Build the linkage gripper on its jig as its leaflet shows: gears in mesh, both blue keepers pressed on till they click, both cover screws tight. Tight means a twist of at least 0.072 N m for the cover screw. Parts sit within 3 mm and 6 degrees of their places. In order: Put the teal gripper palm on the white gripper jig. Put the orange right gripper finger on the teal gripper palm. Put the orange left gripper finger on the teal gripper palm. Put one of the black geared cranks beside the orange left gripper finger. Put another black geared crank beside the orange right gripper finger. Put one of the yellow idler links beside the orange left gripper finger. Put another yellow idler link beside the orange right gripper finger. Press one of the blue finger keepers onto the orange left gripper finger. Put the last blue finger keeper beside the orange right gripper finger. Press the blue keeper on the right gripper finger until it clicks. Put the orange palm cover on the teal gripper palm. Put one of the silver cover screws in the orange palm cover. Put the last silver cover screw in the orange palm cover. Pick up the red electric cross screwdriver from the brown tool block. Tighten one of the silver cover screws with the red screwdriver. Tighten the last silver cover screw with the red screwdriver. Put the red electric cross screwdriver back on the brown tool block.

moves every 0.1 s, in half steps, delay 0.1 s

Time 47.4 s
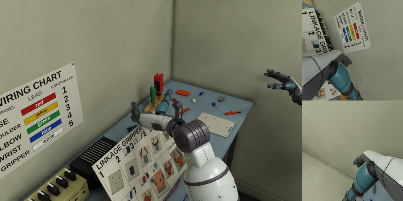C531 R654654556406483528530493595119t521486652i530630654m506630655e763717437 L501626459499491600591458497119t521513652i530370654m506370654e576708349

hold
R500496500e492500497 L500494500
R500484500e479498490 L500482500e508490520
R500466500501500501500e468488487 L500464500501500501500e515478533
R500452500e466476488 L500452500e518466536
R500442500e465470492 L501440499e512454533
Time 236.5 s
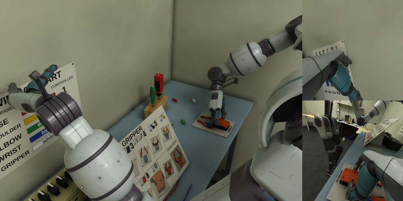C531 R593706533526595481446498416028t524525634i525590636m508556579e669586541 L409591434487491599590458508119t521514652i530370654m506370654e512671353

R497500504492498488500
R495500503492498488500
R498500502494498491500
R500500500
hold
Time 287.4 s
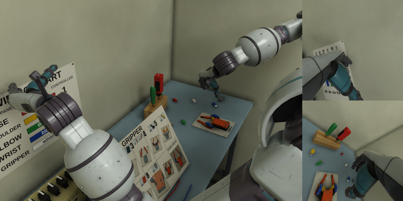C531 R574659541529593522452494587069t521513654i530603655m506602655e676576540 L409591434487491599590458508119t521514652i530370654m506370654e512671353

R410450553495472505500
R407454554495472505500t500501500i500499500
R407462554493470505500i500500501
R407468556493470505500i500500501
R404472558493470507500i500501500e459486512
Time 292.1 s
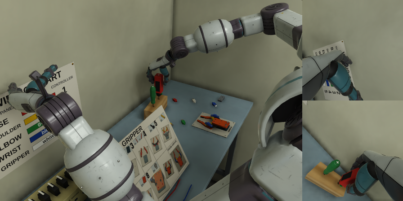C531 R511667576509598519408500540046t522524654i530591654m506590655e638575548 L409591434487491599590457508119t521514652i530370654m506370654e512671353

Rt500505500i500496500m500495500
Rt499500500i500496501m500500499
Ri500496500m500501499
Rt500509498i500497499m500496499
Rt502523495i500490497m500491498
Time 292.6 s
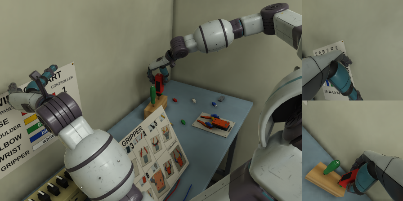C531 R511667576508598519408500540041t521526654i530586655m506587654e638575548 L409591434487491599590457508119t521514652i530370654m506370654e512671353

Rt503535490i500482495m500488497
Rt503536489i500479494m501487496
Rm501486496
Ri499478493
hold
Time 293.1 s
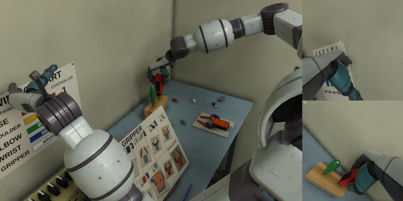C531 R511667576508598519408500540036t522529653i530585654m506586654e638575548 L409591434487491599590457508119t521514652i530370654m506370654e512671353

hold
hold
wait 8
R500494500
R500488500
R500476500
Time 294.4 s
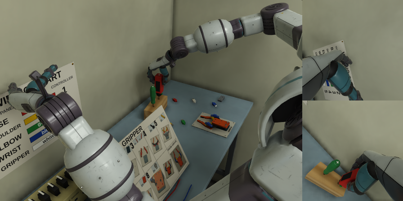C531 R511667576509598519408500540036t522529653i529585654m506585655e638575548 L409591434487491599590457508119t521514652i530370654m506370654e512671353

R500464498
R500452498
R500444498
R498438500
R500436498e511476498
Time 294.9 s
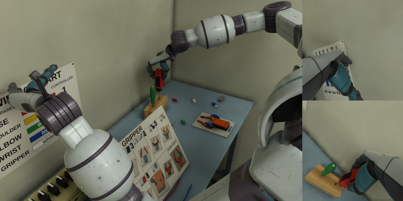C531 R511658576508598519408500540036t522529653i529585654m506585655e641573548 L409591434487491599590458508119t521514652i530370654m506370654e512671353

R507430495500496500500e519474498
R518426491500488500500e533476497
R534432483500478500500e552484494
R550436477500470500500
R559444473500464500500
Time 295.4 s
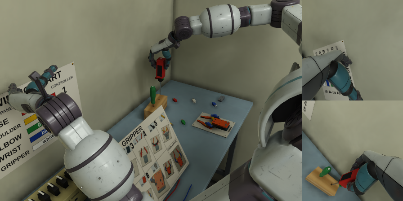C531 R515641574507598520406500533036t522529653i529585654m506585655e648568547 L409592434487491599590457508119t521514652i530370654m506370654e512671353

R563456472498460500500
R563466470498460500500
R563470470498460498500
R563478470498460498500
R563480470498460500500m500486495
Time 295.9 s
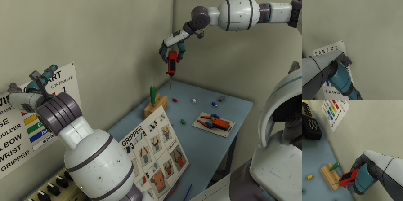C531 R530631567500598522400500500036t522529653i529585654m506585655e667568543 L409591434487491599590458508119t521514652i530370654m506370654e512671353

R565486471498460500500
R565488472498460498500
R563492472498458498500
R563494472498458498500
R563496472498460500500
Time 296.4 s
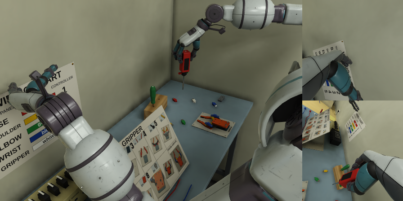C531 R546627559492598521407500464036t522529653i529585654m505585655e682570537 L409591434487491599590458508119t521514652i530370654m506370654e512671353

R563500470498460498500
R563502470498460498500
R563504470498460498500
R563508472498460498500
R563510472498458498500
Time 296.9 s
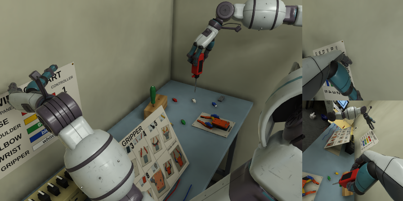C531 R561627552486598517425500434036t522529653i529585654m505585655e692572532 L409591434487491599590458508119t521514652i530370654m506370654e512671353

R563512472498458498500
R563514472498460498500e523510486
R563518472498460498500e521512486 Le500500498
R563522472498460498500
R561518472500458498500
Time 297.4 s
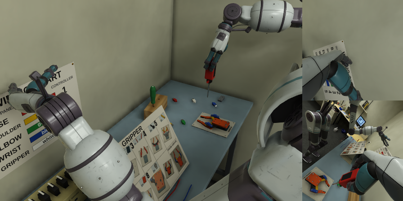C531 R577631544481598510453500412036t522529653i529585654m505585655e699574528 L409592434487492599590457508119t521514652i530370654m506370654e512672353

R565534471499458496500
R563538472499458496500
R563540472498460498500
R561552472500462498500t502535489m501485494
R559560473500462498500
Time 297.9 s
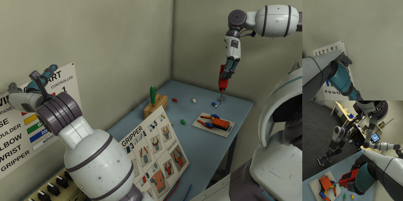C531 R592638537479598503487500401036t522529653i529585654m505585655e705575524 L409591434487491599590458508119t521514652i530370654m506370654e512671353

R547562479500470498500e505506495
R533558486498480498500e498510500
R518546493500488498500e495502503
R507532497500494498500e497500504
R502514498
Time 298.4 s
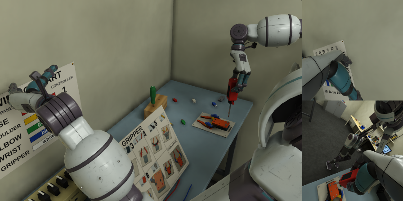C531 R603653532479598498510500401036t522529653i529585654m505585654e707576522 L409591434487491599590457508119t521514652i530370654m506370654e512671352

hold
hold
hold
hold
hold
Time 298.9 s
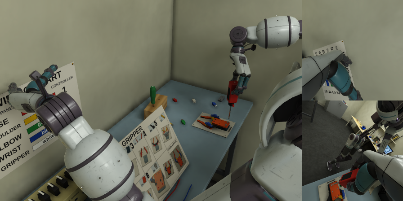C531 R603655532479598498511500401036t522529653i529585654m505585654e706576523 L409591434487491599590457508119t521514652i530370654m506370654e512671352

R500504500500500502500
R502510500
R504510499502500502500
R502506498502500502500
hold
hold
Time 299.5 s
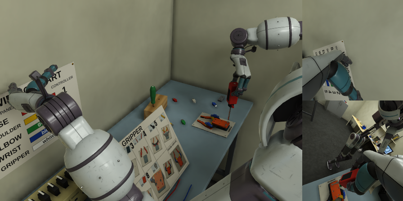C531 R603657532478598499511501401036t522529653i529585654m505585654e707576522 L409591434487491599590457508119t521514652i530370654m506370654e512671352

hold
hold
Rt501535489
R502498500
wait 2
R500502500
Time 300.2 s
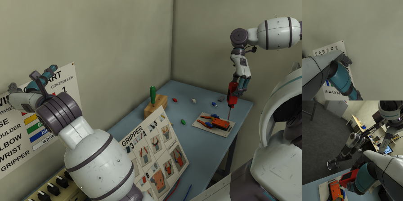C531 R604657532478597499511501401036t522529653i529585654m505585654e707576522 L409591434487491599590457508119t521514652i530370654m506370654e512671352

R500506498500500502500
R500506498
R500504500
R500504500
R500504500
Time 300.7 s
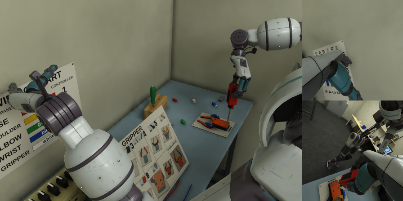C531 R603659532477597498511501401036t522529653i529585654m505585654e707576522 L409591434487491599590457508119t521514652i530370654m506370654e512671352

R500504498
R502508500
R502510500
hold
R500512500
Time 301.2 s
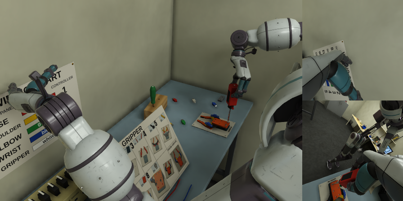C531 R604659532477597499511501401036t521529653i529585654m505585654e707576522 L409591434487491599590457508119t521514652i530370654m506370654e512671352

hold
hold
hold
hold
hold
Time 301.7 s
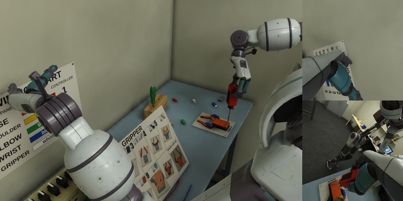C531 R603660532477597499511501401036t520529653i529585654m505585654e707576522 L409591434487491599590457508119t521514652i530370654m506370654e512671352

hold
hold
hold
hold
hold
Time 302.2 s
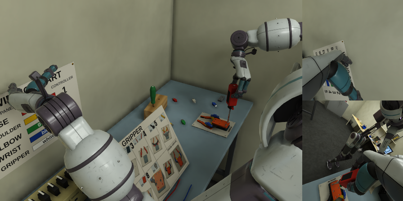C531 R603660532477597499511501401036t520529653i529585654m505585654e707576522 L409591434487491599590457508119t521514652i530370654m506370654e512671352

hold
hold
hold
hold
hold
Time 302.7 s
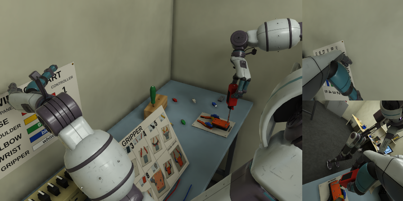C531 R603660532477597498511501401036t520529653i529585654m505585654e707576522 L409591434487491599590457508119t521514652i530370654m506370654e512671352

hold
hold
hold
R500508500t504535489i501480494
hold
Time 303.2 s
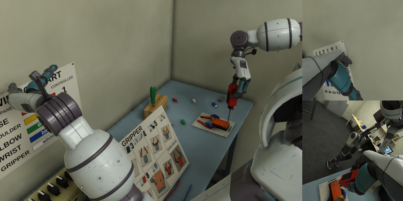C531 R604660532477597498511501401036t520529653i529585654m505585654e707576522 L409591434487491599590457508119t521514652i530370654m506370654e512671352

hold
hold
hold
hold
hold
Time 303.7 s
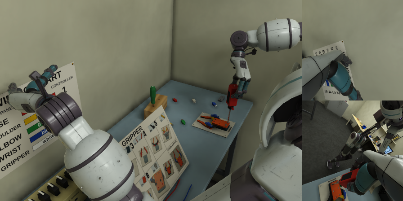C531 R603660532477597499511501401036t521529653i530585654m505585654e707576522 L409591434487491599590457508119t521514652i530370654m506370654e512671352

hold
hold
hold
hold
hold
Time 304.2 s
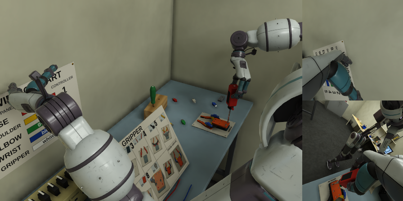C531 R603660532477597499511501401036t521529653i530585654m505585654e707576522 L409591434487491599590457508119t521514652i530370654m506370654e512671352

hold
R500508502
hold
hold
hold
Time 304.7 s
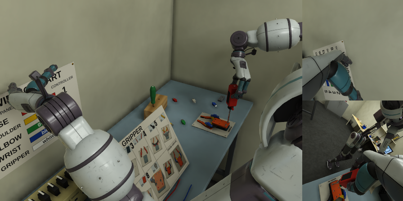C531 R603661532477597498511501401036t521529653i530584654m505585654e707576523 L409591434487491599590458508119t521514652i530370654m506370654e512671352

hold
hold
hold
hold
Rt505535489i499480494m501484493
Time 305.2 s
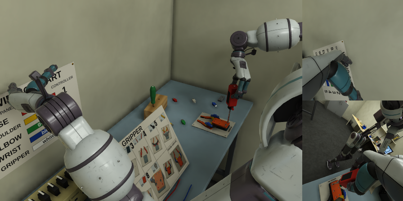C531 R603661532477597498511501401036t521529653i531584654m506585654e707576523 L409591434487491599590457508119t521514652i530370654m506370654e512671352

R500506500
hold
Rt510536489i499483495m500483494
hold
Rt514537489i499485496
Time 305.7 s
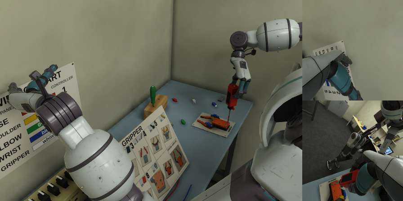C531 R604661532477597498512501401036t515527653i531581653m507586653e706576523 L409591434487491599590458508119t521514652i530370654m506370654e512671352

hold
Rt516538489
hold
R500506500
Rt517538488
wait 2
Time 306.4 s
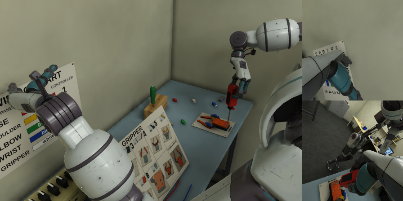C531 R604661532477597498513501401036t516527653i531581653m507586653e706576523 L409591434487491599590457508119t521514652i530370654m506370654e512671352

hold
Rt518538488
hold
Rt519539488
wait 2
R500504502t520539488
R500500502
R500500502500502500500
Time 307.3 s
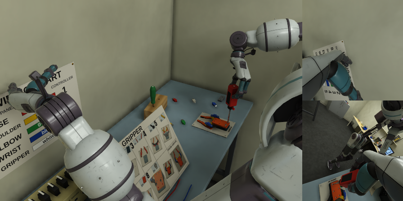C531 R604661532477597498513501401036t517527653i531581654m507586653e706576523 L409591434487491599590457508119t521514652i530370654m506370654e512671352

R500502500500496500500
R500502500500492500500
R500502502500490500500
R500502502498488500500t517539487i498483495m499485495
R502502502498488500500
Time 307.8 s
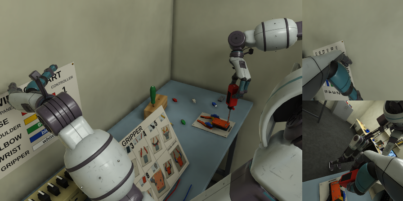C531 R603661532477597497521501402036t522527654i531582654m507585653e704575524 L409591434487491599590458508119t521514652i530370654m506370654e512671352

hold
hold
hold
R500502500498496500500
R500502500498488500500
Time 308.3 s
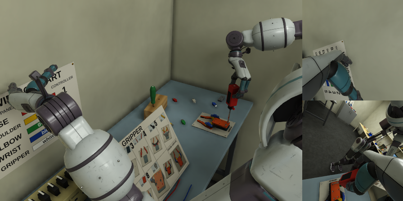C531 R604660532478597495528501404036t524528654i530584654m505584654e702575526 L409591434487491599590457508119t521514652i530370654m506370654e512671352

R500502502498486500500
R500502502498488500500t510537488i499480494
hold
Rt506536488m501488495
hold
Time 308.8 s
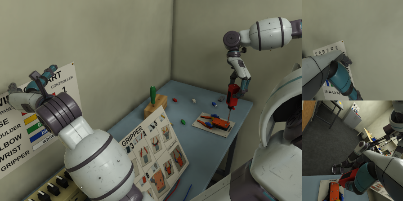C531 R603660533478597492539501408035t528529653i529585654m505583654e700575528 L409591434487491599590457508119t521514652i530370654m506370654e512671352

hold
R500504500498488500500
R500502502498474498500t505536489
R498500502498478498500
R498498502498488500500t500535489i501478493
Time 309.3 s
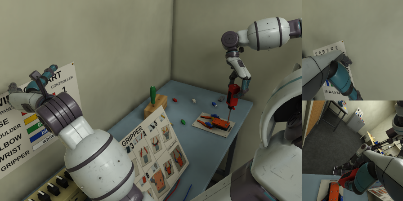C531 R604660533480597490549501413034t531530653i528586655m505582653e697574529 L409591434487491599590458508119t521514652i530370654m506370654e512671352

R500496500498494500500
R502494498498494500500t498534489i501477493
R500492498
R498492498498496500500t497534490
hold
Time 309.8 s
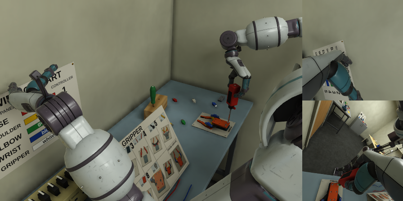C531 R603660533480597488554501416034t530530653i529586655m505583654e696574530 L409591434487491599590458508119t521514652i530370654m506370654e512671353

hold
R500498502500500498500t497535489
hold
hold
hold
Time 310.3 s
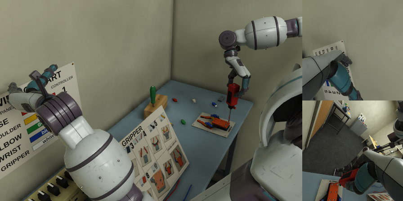C531 R603659533481597488555500416035t526529654i529586654m505584654e695574531 L409591434487491599590458508119t521514652i530370654m506370654e512671352

R500488498
R501478496500502500500t498535489m501487495
R496472491502508500500
R493478484506514499500
R487488475508522500500
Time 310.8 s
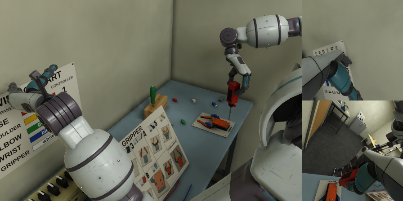C531 R603655532481598490551501414035t525529654i529585654m506584654e696574530 L409591434487491599590458508119t521514652i530370654m506370654e512671352

R484500468511528498500
R484506468509530498500t498535489
R486510471509528498500
R488512477506522499500
R491512484504516499500
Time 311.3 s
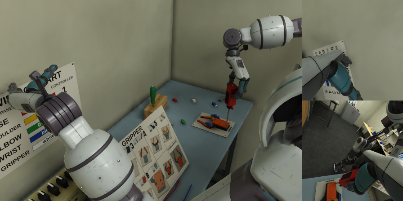C531 R599657525482598503530508405036t523529654i529585654m506585654e700574528 L409591434487491599590457508119t521514652i530370654m506370654e512671352

R497506493
hold
R500498498
hold
hold
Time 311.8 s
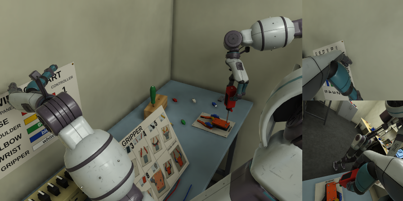C531 R598658524483598505526509404036t523529654i529585654m506585654e700574527 L409591434487491599590458508119t521514652i530370654m506370654e512671352

hold
R502496502500504502500e507508495
R501494504497506504500
R503494505493508505500
R503494505493510505500
R505498505491512504500
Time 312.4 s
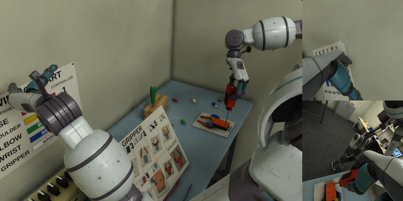C531 R598657524481598503521507403036t523529654i529585654m506585654e702575526 L409591434487491599590458508119t521514652i530370654m506370654e512671353

R505498507493512505500
R503498507493510505500t499534489
R502498502495508505500
R502500500
hold
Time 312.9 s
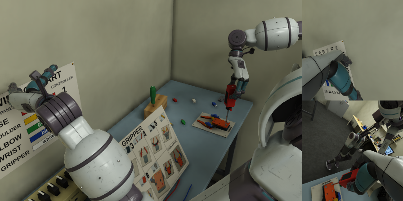C531 R599657525477597499512502401036t522529654i529585654m506585654e705575524 L409591434487491599590458508119t521514652i530370654m506370654e512671353

hold
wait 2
R500498500498500500500
R502500500
R502500500498500500500
R502500500498500500500
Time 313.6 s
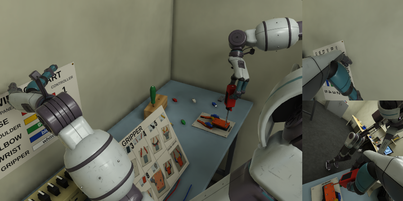C531 R599658525477597498512501401036t522529654i529585654m506585654e705575524 L409591434487491599590457508119t521514652i530370654m506370654e512671353

hold
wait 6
R500498498
R500496498498500502500
hold
hold
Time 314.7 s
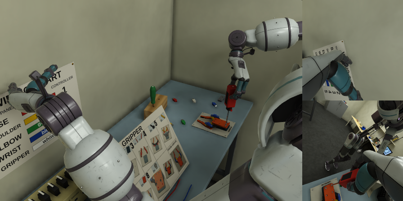C531 R599657525477597496512499401036t521529654i529585654m506585654e705575524 L409591434487491599590457508119t521514652i530370654m506370654e512671353

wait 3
R500500500502500500500
R500502500
R500502498502500498500
hold
hold
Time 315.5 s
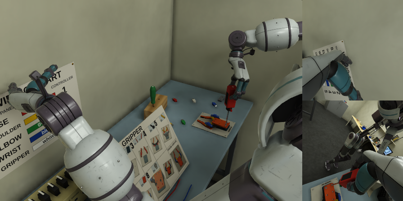C531 R599658525477597498512500401036t521529654i529585654m506585654e705575524 L409591434487491599590457508119t521514652i530370654m506370654e512671353

R500498500
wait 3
R500500500
R500500502500500502500
R500502502
R500502500
R500504500
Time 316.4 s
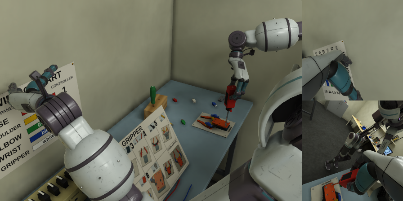C531 R599658526477597497512500401036t521529654i529585654m506585654e705575524 L409591434487491599590457508119t521514652i530370654m506370654e512671353

R500504500
R500506500
R500506500
R500508500
R500510500
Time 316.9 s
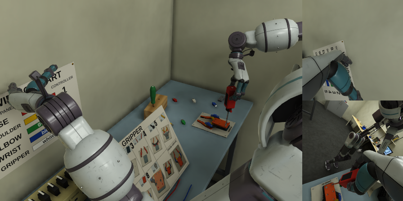C531 R599659525477597497512500401036t521529653i529584654m506585654e705575524 L409591434487491599590457508119t521514652i530370654m506370654e512671353

R500512500
Rt503535489i501480494m500485494
hold
hold
hold
